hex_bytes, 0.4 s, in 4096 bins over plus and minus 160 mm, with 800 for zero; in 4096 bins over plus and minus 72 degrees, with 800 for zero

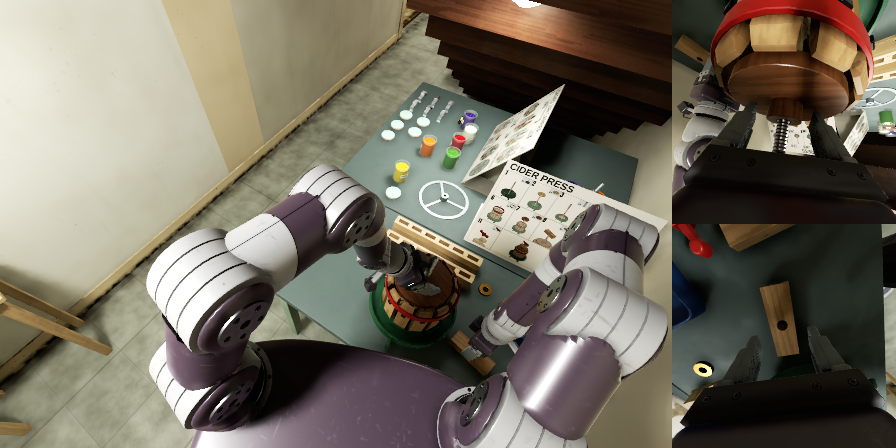R 371 894 222, -1 100 -1, -75 -1 -66, 64. L 224 731 348, 67 74 11, -18 2 98, 74. Base. Camera 967, 0 82 57, 100 0 0

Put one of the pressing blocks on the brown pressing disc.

82A7F1840800800800505809800797800800800357800800800
